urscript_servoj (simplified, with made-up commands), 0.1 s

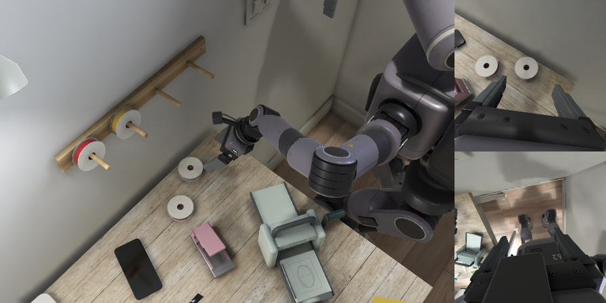R joints 150 -7 -110 61 -26 101 -117, 338 48 1107, 0 0 -100, 0 -100 0, 94. L joints 4 123 -20 129 -113 49 74, 389 481 841, 48 34 -81, 41 -90 -14, 94. Torso joints 213. Camera -124 1039 2071, 34 -40 -85, -76 -65 1
right: servoj([2.6231, -0.1210, -1.9225, 1.0604, -0.4510, 1.7570, -2.0493])
right: rq_move(0)
left: servoj([0.0768, 2.1517, -0.3504, 2.2523, -1.9775, 0.8616, 1.2993])
left: rq_move(0)
set_torso([0.213])

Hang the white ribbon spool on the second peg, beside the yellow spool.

right: servoj([2.6229, -0.1207, -1.9226, 1.0620, -0.4511, 1.7558, -2.0493])
left: servoj([0.0729, 2.1365, -0.3839, 2.2666, -2.0227, 0.8218, 1.4204])
